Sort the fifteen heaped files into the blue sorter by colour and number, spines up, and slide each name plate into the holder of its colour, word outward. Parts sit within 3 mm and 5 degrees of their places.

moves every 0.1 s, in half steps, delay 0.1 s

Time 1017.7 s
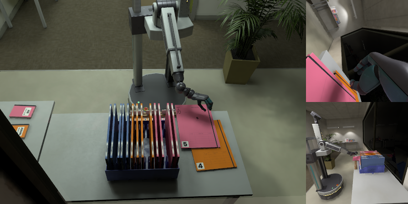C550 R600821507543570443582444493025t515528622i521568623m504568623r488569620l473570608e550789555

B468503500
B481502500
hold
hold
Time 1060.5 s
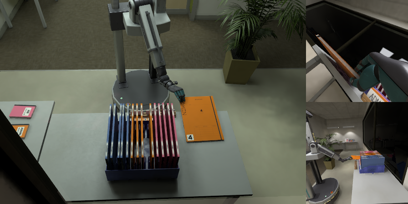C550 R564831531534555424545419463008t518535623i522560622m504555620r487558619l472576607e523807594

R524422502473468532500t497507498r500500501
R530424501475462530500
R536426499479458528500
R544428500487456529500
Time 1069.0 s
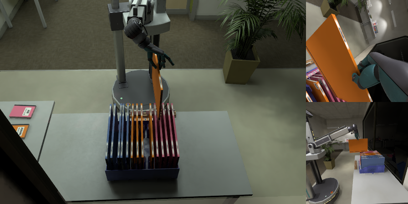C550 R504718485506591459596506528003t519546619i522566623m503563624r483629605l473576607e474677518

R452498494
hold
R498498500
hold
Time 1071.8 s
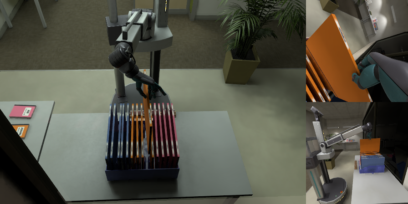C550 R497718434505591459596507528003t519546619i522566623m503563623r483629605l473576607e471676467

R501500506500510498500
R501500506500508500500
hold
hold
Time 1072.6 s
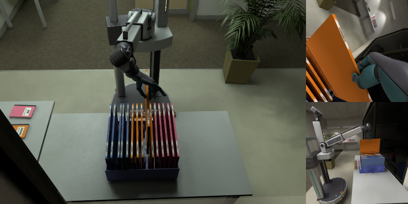C550 R497723435504591459597506523003t519546619i522566623m503563623r483629605l473576607e471683470

R500600502
R498604502
R500600502
R500582502
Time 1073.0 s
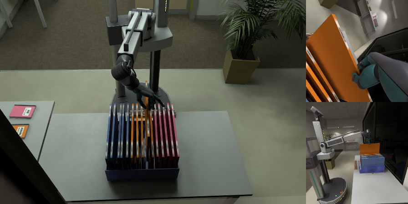C550 R497745436504591459597506523003t519546619i522566623m503563623r483629605l473576607e471702471

R500564500
R499550494
R499544486
R500544484
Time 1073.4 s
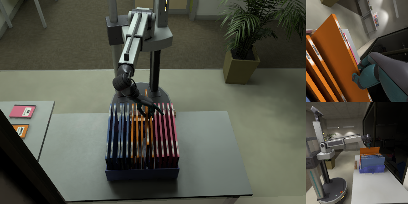C550 R497759435504591459597506523003t519546619i522566623m503563623r483629605l473576607e471713470

R501548486
R501556494
R500562502
R499560508
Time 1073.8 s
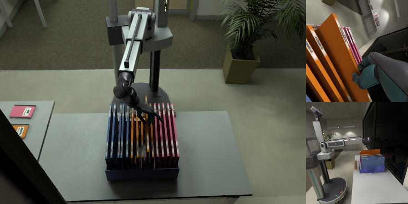C550 R497770433504591459597506523003t519546619i522566623m503563623r483629605l473576607e471723468

R499550508
R499534506
R500518502
R500508500
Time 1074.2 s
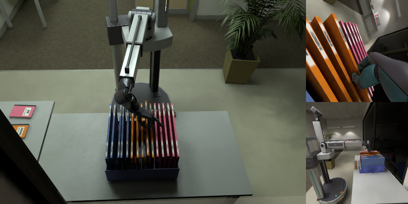C550 R497780434504591459597506523003t519546619i522566623m503563623r483629605l473576607e471731469

hold
hold
hold
hold
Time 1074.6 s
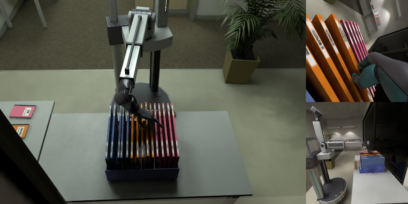C550 R497781434504591459597506523003t519546619i522566623m503563623r483629605l473576607e471731469

Rt500506498i500498500m500506500r499511489
Rt498498502i500503500m500509499
Rt497498502i500504500r499511489
Rt497501501m500506500
Rt498503499i500499500m500500501
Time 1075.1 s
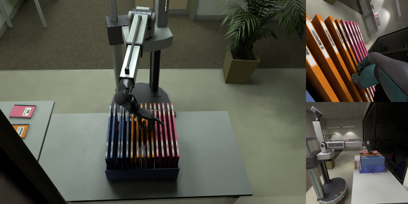C550 R497781434504591459597506523011t517544621i522569624m503571623r482641594l473576607e471731469

Rt501501499m500497501
Ri500498500
Rt502501498i500496500
Rt501500498i500495500m500499500
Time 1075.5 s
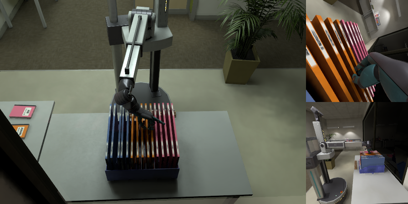C550 R497781434504591459597506523008t517545620i522568624m503568624r482642592l473576607e471731469

Rt501499498i500495499
Rt501500497
Rt501504496
R500494500t498490503i499499500m501496499r503486514l500498500
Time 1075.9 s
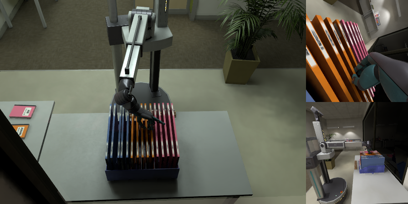C550 R497781434504591459597506523007t518544617i522565623m503568624r482642592l473576607e471731469

R500466500t497484505i499500500m501493499r505458527l500494500
R500440500t498492503i499496499m501496499r505457524l500491500
R500454500t500501499i500495499m500498499r503466513l500490500
R500482498t501507498i500495499r501481503
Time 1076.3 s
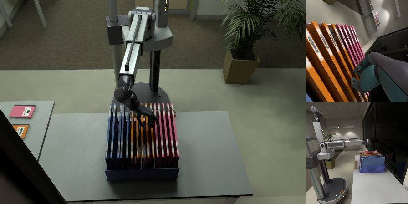C550 R497772434504591459597506523012t516535620i521562622m504563622r487599619l473567608e471723469

Rt499495502i500500501m500498501r500498500l500499500
R498500498t499496503i500501501r500499500l500499500
Rt499495501i500503500m500501500r500498500l500499500
Rt502516494i500492498m500496498r500492500
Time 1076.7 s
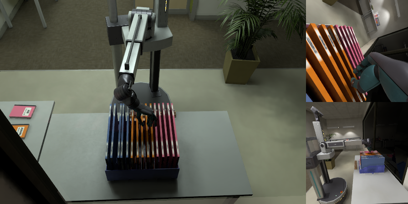C550 R497772434504591459597506523014t515533622i521562623m504561623r487594619l472564608e471723469

Rt500501500i500499500m499500500r500499500
Rt500504499i500497499m500498500r500498500
Rt501508497i500494498m500496499r500496500
Rt499496502i500502501m500501501r500476501 B501499500
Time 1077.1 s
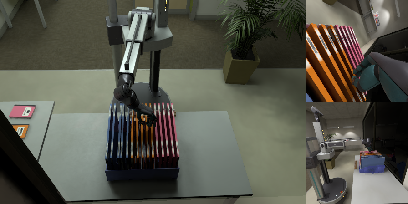C550 R497772434504591459597506523003t516540620i521557621m504559622r487589620l473564608e471723469

B507495500
Rt499491503m500503501 B517487500
Rr500490499 B529477500
R497506492i500501500r500494499 B538469500
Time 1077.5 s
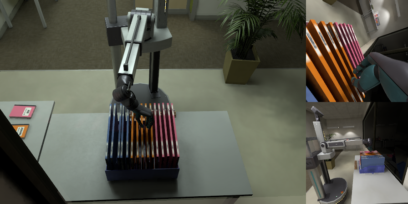C550 R494771427504591459597507523011t515535622i521560622m504561623r487566620l473564608e468723461

B544465500
B546463500
B544465500
B538470500
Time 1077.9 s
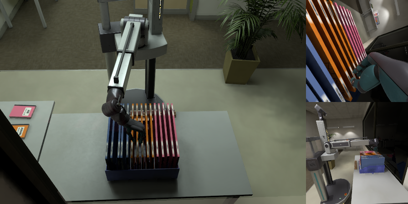C550 R483772404504591459597506523012t515534622i521561622m504561623r487562620l473564608e458723440

B529477500
B517486500
hold
hold
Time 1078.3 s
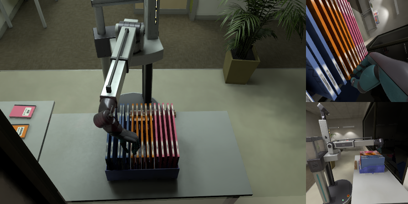C550 R478772395504591459597506523012t515534622i521561622m504561623r487562620l473564608e453723431

hold
hold
hold
hold
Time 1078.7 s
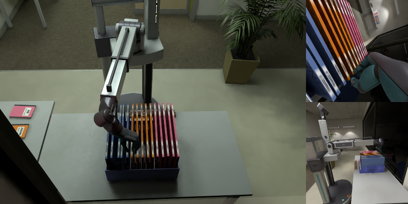C550 R479772395504591459597506523012t515534622i521561622m504561623r487562620l473564608e453723431

hold
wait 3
R535496495503502494500t500496500i500504500m500504500r500503500l500504500
R573492491507506491500t500493500i500507500m500508500r500507500l500507500
R606488486509508487500t500490500i500510500m500510500r500509500l501507500
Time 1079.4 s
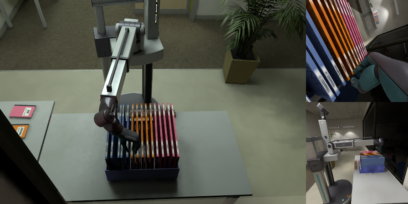C550 R483771395506592460597504522015t515532622i521563623m504563623r487563620l472565608e458723430

R622488484510510483500t500489500i500511500m500511500r500510500l500510500
R630486484510510481500t500490500i500510500m500509500r500510500l500509499
R630486484510510481500m500506500l499507499
R630486484510510481500
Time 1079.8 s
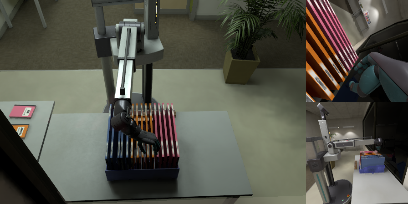C550 R509769392513593466598491515040t515520622i521575623m504575623r487576620l473577607e477723425

R630486484510510481500
R628486486510512481500l500501500
R622492485508510481500
R589516490505508484500
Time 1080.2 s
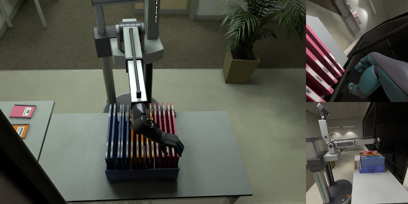C550 R536766389523593472597478506044t515518622i521577623m504577623r487578620l472579607e496725422

R551540493503504490500
R520534498
hold
hold
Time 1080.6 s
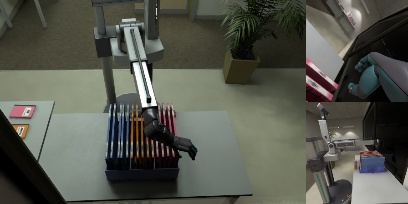C550 R547771388527592473596473503044t515518622i521577623m504577623r487578620l472579607e501731421

hold
hold
R498518498
R496534498
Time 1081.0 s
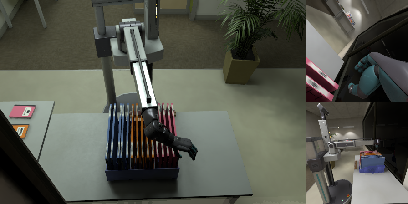C550 R547772388527592473596472503044t515518622i521577623m504577623r487578620l472579607e501731421

R496538502
R495532506
R497520510
R497508510
